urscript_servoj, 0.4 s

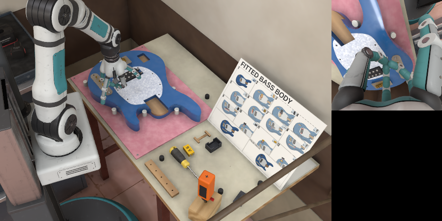R joints -48 11 131 0 39 -68, 317 289 119, 0 -1 -100, -45 89 -1, 3, tips 0 -9 132, 98 -32 140, 7 8 133, -7 7 133, -97 -32 140. Torso joints 665. Base. Camera 119 -972 1354, 21 64 -74, 94 -33 -2
servoj([-0.8438, 0.1897, 2.2818, -0.0056, 0.6745, -1.1916])
rq_move(249)
set_thumb([0.000, -0.009, 0.132])
set_index([0.098, -0.032, 0.140])
set_middle([0.007, 0.008, 0.133])
set_ring([-0.007, 0.007, 0.133])
set_little([-0.097, -0.032, 0.140])
set_torso([0.665])
set_base([0.000, 0.000, 0.0000])

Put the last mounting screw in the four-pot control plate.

servoj([-1.0466, 0.3159, 2.1064, 0.0042, 0.7155, -1.3742])
rq_move(254)
set_thumb([0.000, -0.008, 0.131])
set_index([0.098, -0.031, 0.141])
set_middle([0.004, 0.005, 0.130])
set_ring([-0.004, 0.005, 0.131])
